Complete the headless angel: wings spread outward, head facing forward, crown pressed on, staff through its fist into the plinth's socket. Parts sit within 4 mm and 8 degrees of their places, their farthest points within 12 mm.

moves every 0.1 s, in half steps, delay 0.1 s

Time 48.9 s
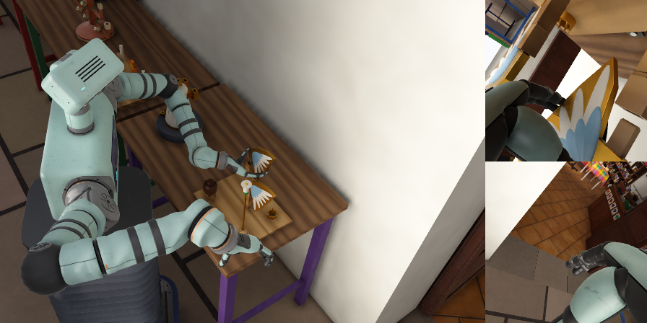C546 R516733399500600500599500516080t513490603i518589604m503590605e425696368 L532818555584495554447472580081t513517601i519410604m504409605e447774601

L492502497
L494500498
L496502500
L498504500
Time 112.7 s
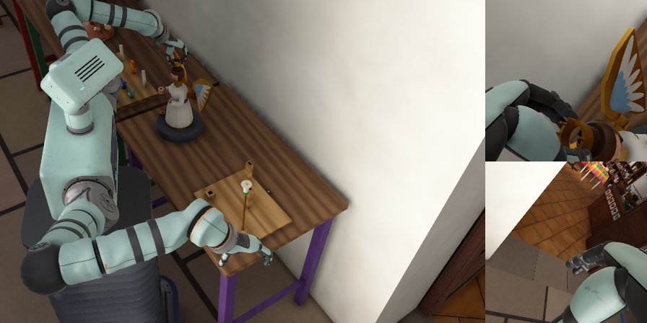C546 R516733399500600500599500516080t513490603i518589604m503590605e425697368 L454774639499600500410500457030t512484605i521443605m505440605e367708605

L500496498
L500496498
hold
hold
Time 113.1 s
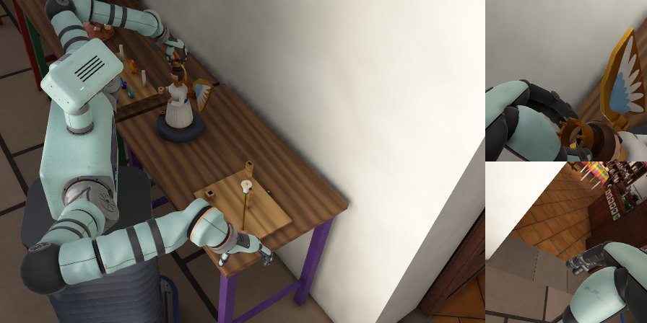C546 R516733399500600500599500516080t513490603i518589604m503590605e425697368 L454774638499600500410500457030t513484604i521443605m505441605e367708605

L502500498502500500500
L504504498504500500500
L502508500
L500510500
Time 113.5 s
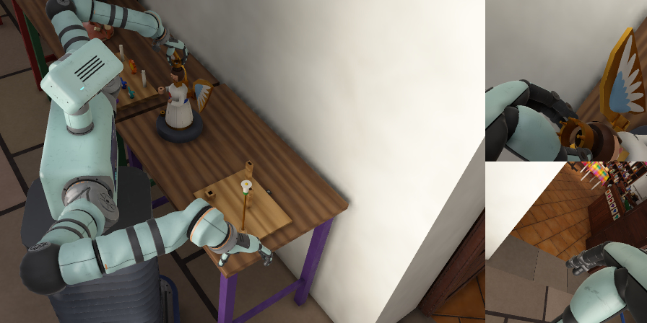C546 R516733399500600500599500516080t513490603i518589604m503590605e425697368 L454774638499600502410500457030t513484604i521443605m505441605e368707606

L500508500
L500508498
L500506498
L498504500
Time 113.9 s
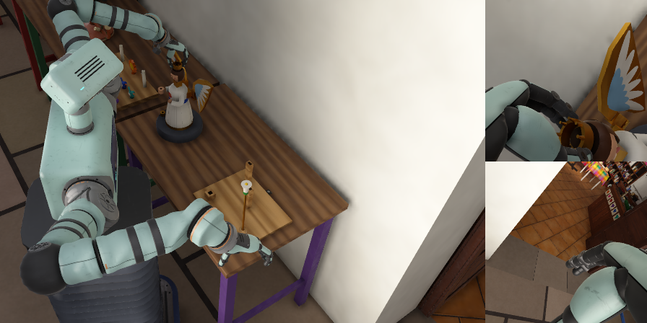C546 R516733399500600500599500516080t513490603i518589604m503590605e425697368 L454777638499600502410500457030t513484604i521443605m505441605e368707606

hold
hold
hold
L500494500t500493499i499503499m500504499
L500490500t500501500i500501500m500501500
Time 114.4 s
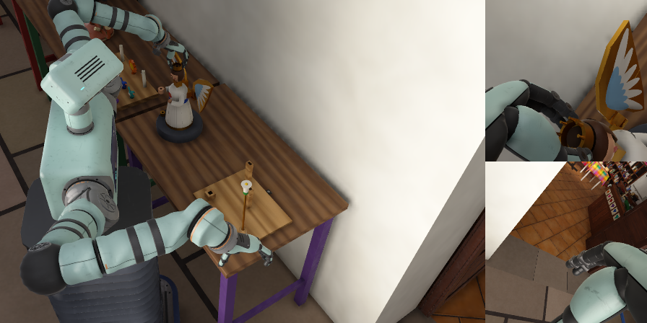C546 R516733399500600500599500516080t513490603i518589604m503590605e425697368 L454778638499600502410500457030t513484604i521443606m505441605e368707606

L498482500498500500500i500499500m500499500
L496476500496500498500t500501500i500498500m500498500
Lt500501500i500497500m500497500
L498492500t500502500i500497500m500497500
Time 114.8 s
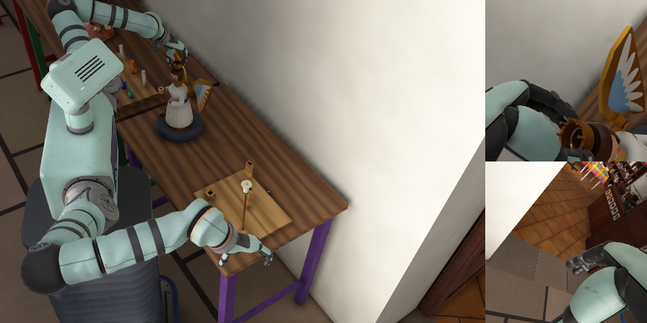C546 R516733399500600500599500516080t513490603i518589604m503590605e425697368 L454775638500600500410500457034t513486604i521441606m505439606e367707605

Lt500503500
Lt500501500i500496500m500498500
L500498500t500495500i499504500m500504500
Lt500489500i499506500m500506500
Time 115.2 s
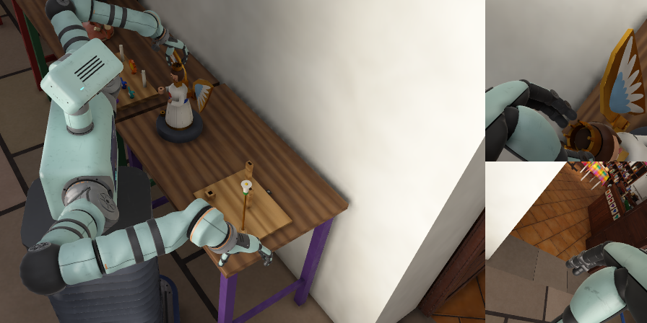C546 R516733399500600500599500516080t513490603i518589604m503590605e425697368 L454774638500600500410500457039t513488604i521438606m505436606e367707605

Lt500489500
Lt500495500i500505500m500506500
Lt500496500
Lt500497499i500504499m500503499
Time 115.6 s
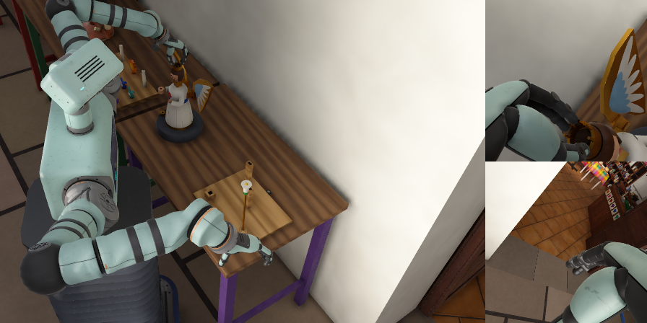C546 R516733399500600500599500516080t513490603i518589604m503590605e425697368 L454774638500600500410500457023t513478605i520444606m505442606e367707605

Lt500499500i500501500m500501500
Lt500499500
Li500499500
L500500500
hold
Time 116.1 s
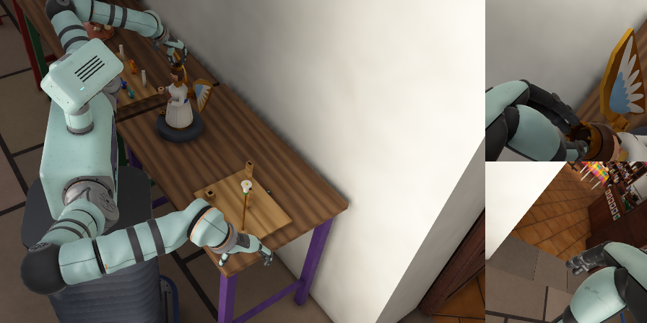C546 R516733399500600500599500516080t513490603i518589604m503590605e425697368 L454774638500600500410500457018t513476604i520446605m505445606e367707605

L500504500
L498506500
L498508498
L500514500
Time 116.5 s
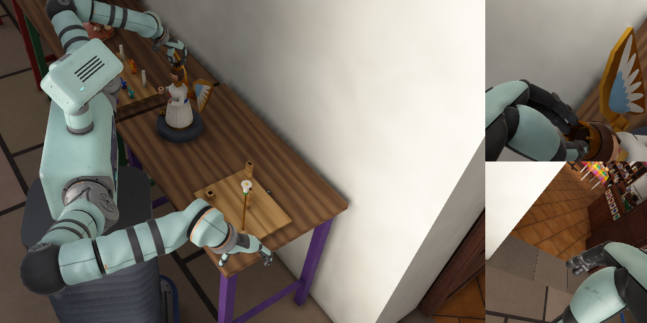C546 R516733399500600500599500516080t513490603i518589604m503590605e425697368 L454775638500600500410501457018t513476604i520446605m505445605e367707605

L500518500
L500522502i500499500
L500526502
L500528502
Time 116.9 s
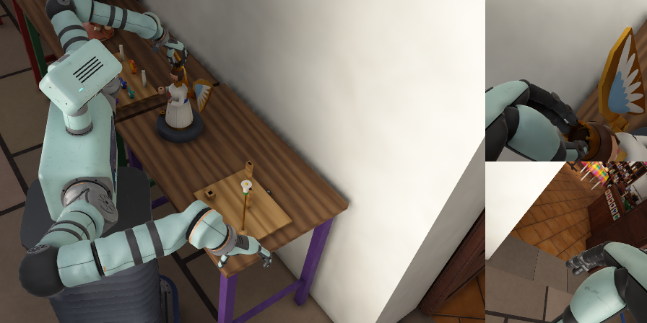C546 R515733398500600500599500516080t513490603i518589604m503590605e425697368 L454775638501600501410501457018t513476604i520446605m505445605e368707606

L500530504t500499500
Lt501494499i500502500m500502500
L500522506t501489497i500504499m500504499
L500516506t501487497i499506499m500506499
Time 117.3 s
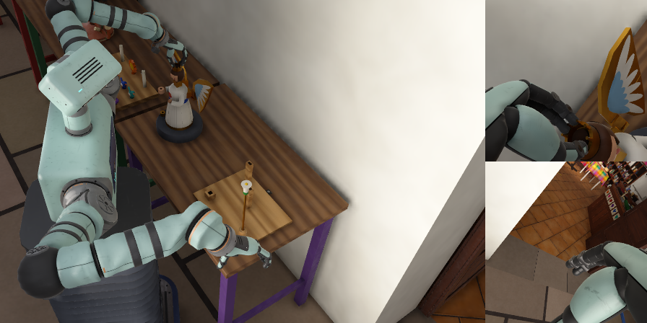C546 R515733398500600501599500516080t513490603i518589604m503590605e425697368 L454775638501600501410502457018t513476604i520445605m505445604e368707606

L500508506
L502500504t500504502i500497501m500497502
L504498504t500510503
Lt499512503
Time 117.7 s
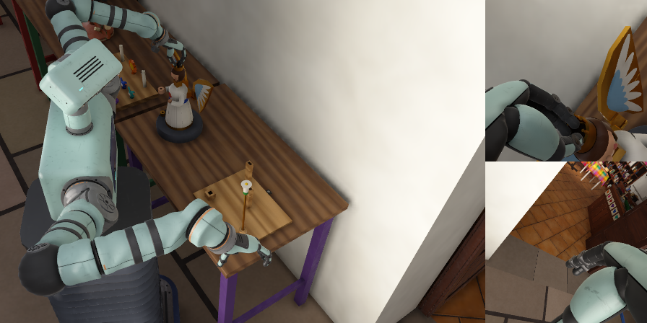C546 R515733399500600500599500516080t513490603i518589604m503590605e425697368 L453775638500600500410500457009t513470603i519448605m505448605e368707605

Lt500508501
Lt500507501i501499500
Lt500506501m501498500
L498496500t500501500m501498500
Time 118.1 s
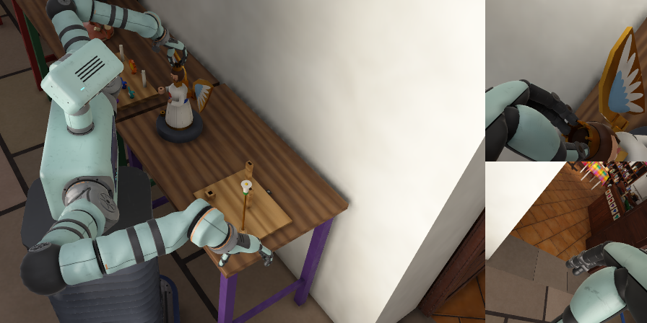C546 R516733399500600500599500516080t513490603i518589604m503590605e425697368 L454775638500600500410500457021t513479605i520445605m505446605e368707605

L500486500t500503499i500494500m501492499
L500468500t500507499i500489500m500488500
L514458481500502502500t500512499i500485500m500486500
L536456451498506504500
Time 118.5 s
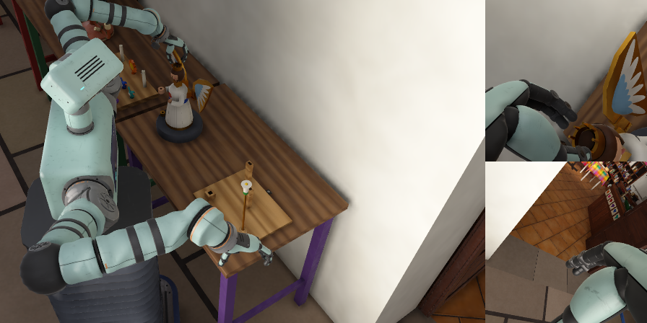C546 R516733399500600500599500516080t513490603i518589604m503590605e425697368 L454771638500600500410500457035t512484604i520438605m506436605e367707605

L552472428496510504500t500506500
L557496416498510502500
L558510410498512502500e544506528
L558512408496512504500e551514534
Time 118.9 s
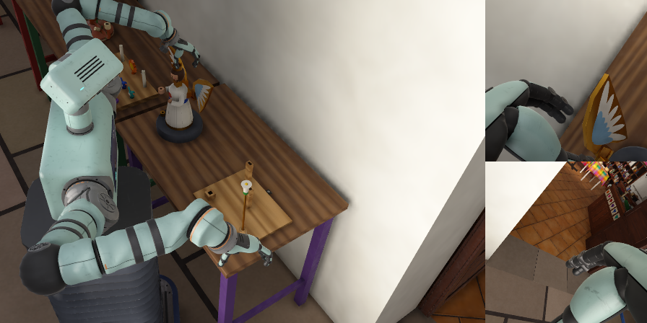C546 R516733399500600500599500516080t513490603i518589604m503590605e425697368 L465767622497600499407497463050t512492604i520429605m506429605e372705607

L556510408496512502500e561516535
L556510408498514502500e567520536
L554508408498516502500
L554506408498516500500
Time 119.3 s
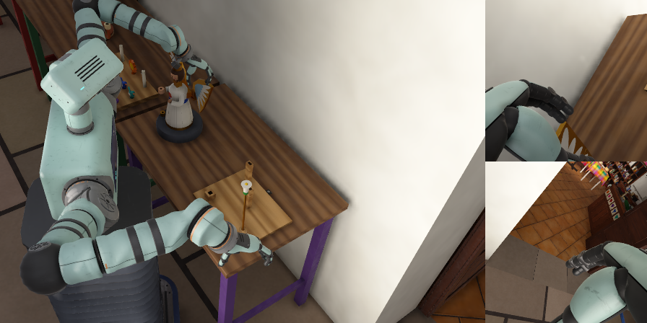C546 R516733399500600500599500516080t513490603i518589604m503590605e425696368 L478770601494600498404494473050t512492604i520429605m506429605e385709615

L552504404498514500500
L550504404500514500500
L548504404500514498500
L546504403500514498500
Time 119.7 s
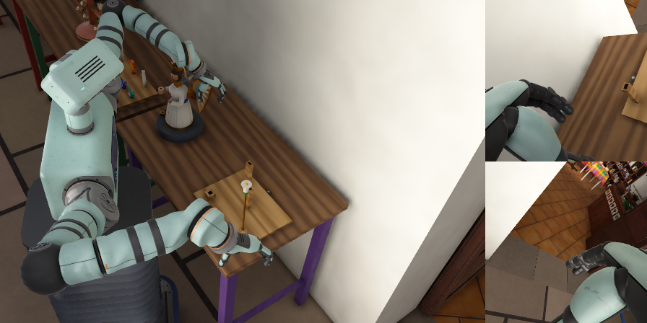C546 R516733399500600500599500516080t513490603i518589604m503590605e425697368 L489772580494600498401494484050t512492604i520429605m506429605e406716621

L542504403502512498500e609526491
L540504401502510496500
L539504399500510494500
L537504399500508494500
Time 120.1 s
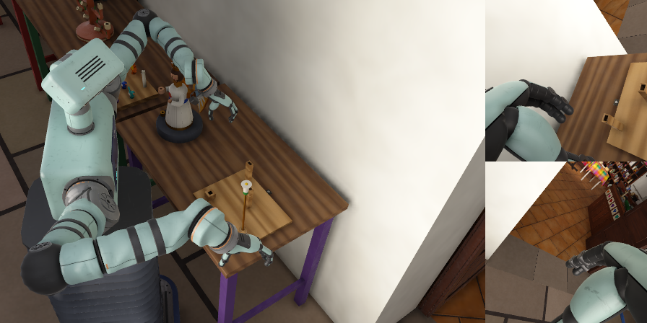C546 R516733399500600500599500516080t513490603i518589604m503590605e425697368 L499773558495600500400495493050t512492604i520429605m506429605e431722618

L534504401502508494500
L534504401502508494500
L534502401500506496500
L535498399498506496500
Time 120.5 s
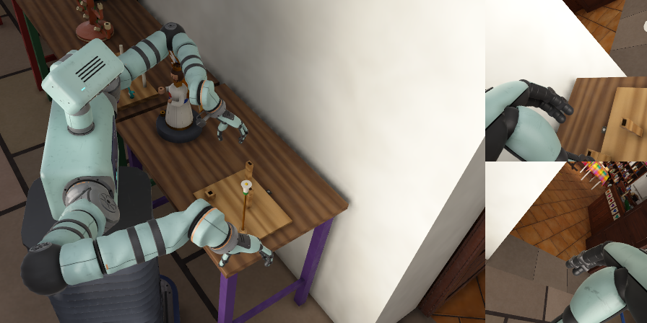C546 R516733399500600500599500516080t513490603i518589604m503590605e425697368 L508775536499600502400499498050t512492604i520429605m506429605e454726606

L532498400498508496500
L532496400498508498500
L532496402498508500500
L532498408498508500500
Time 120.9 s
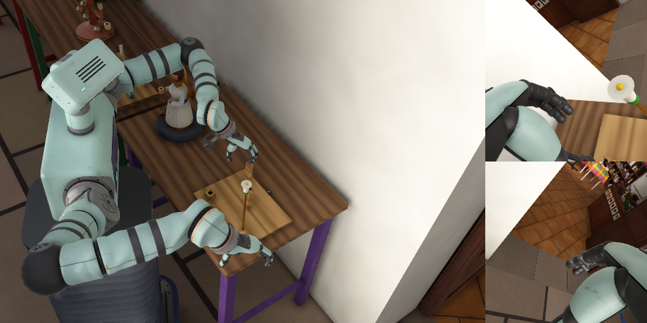C546 R516733399500600500599500516080t513490603i518589604m503590605e425696368 L516775513500600502400500504050t512492604i520429605m506429605e471727588

L522504428496506500500
L510514451496504500500
L502514476
L498506496
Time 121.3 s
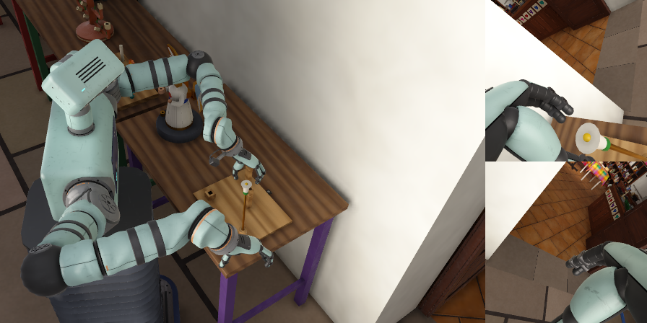C546 R516733398500600500599500516080t513490603i518589604m503590605e425696368 L520777498499600501400499507050t512492604i520429605m506429605e478729574

hold
hold
hold
hold
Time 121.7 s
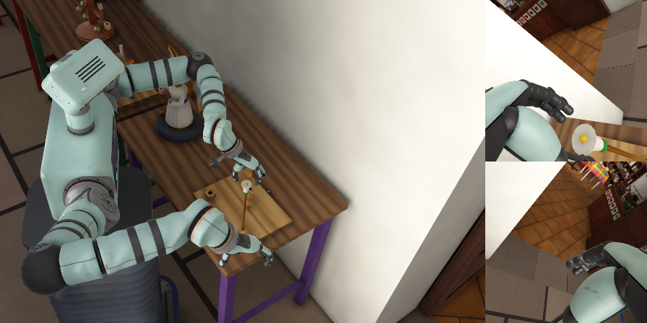C546 R516733399500600500599500516080t513490603i518589604m503590605e424696368 L520778498500600500400500508050t512492604i520429605m506429605e479730573

hold
L496496504
hold
hold
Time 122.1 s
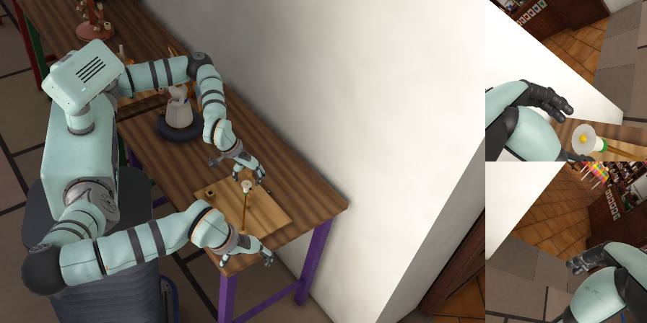C546 R516733398500600500599500516080t513490603i518589604m503590605e425696368 L520778498500600500400500508050t512492604i520429605m506429605e478730573

hold
hold
L500514500t500496500i500504500m500503500
L500532500t500494500i500505500m500505500
L500538500i500505500
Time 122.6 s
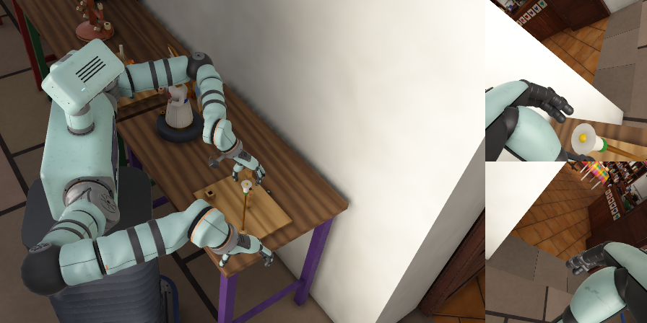C546 R516733399500600500599500516080t513490603i518589604m503590605e425696368 L520779498500600500400500508049t512492604i520430605m506430605e479731573

L498534502t500495500i500505500m500505500
L498522502t500496500i500505500m500505500
L498512502t500496500i500505500m500505500
L496504502t500496500i500505500m500505500
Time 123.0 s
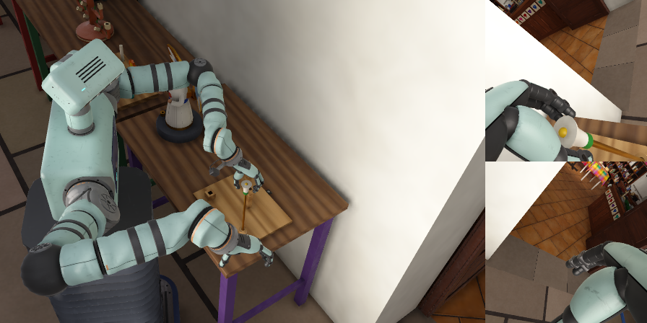C546 R516733399500600500599500516080t513490603i518589604m503590605e425696368 L521787498500600500400500508037t513485604i520436605m506436605e479736573

Lt500496500i500505500m500505500
Lt500496500i500505500m500505500
Lt500496500i500505500m500505500
Lt500496500i500505500m500505500
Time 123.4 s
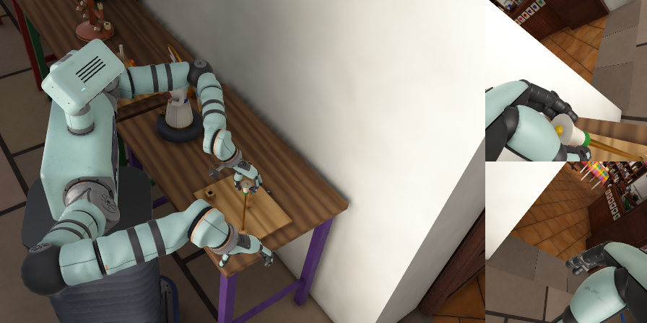C546 R516733399500600500599500516080t513490603i518589604m503590605e425696368 L521787498500600500400500508026t513481604i520443605m506442605e479736573

Lt500496500i500505500m500505500
Lt500495500i500505500m500505500
Lt500495500i500505500m500505500
Lt500501500i500505500m499500500
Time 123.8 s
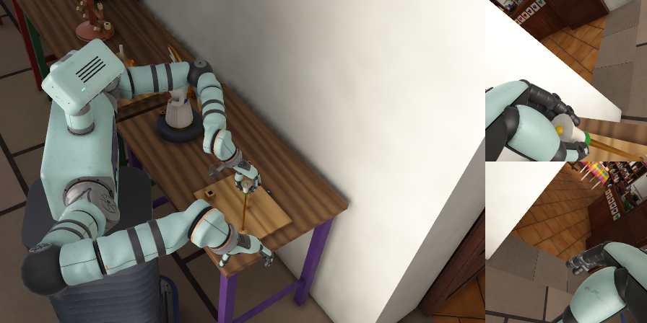C546 R516733399500600500599500516080t513490603i518589604m503590605e425696368 L521787498500600500400500508016t513477605i520448605m506448605e479736573

Lt500499500i499502500m499501500
Lt500493498i499502499m499504498
Lt501487496i499503498m500506497
Lt501489497i499504498
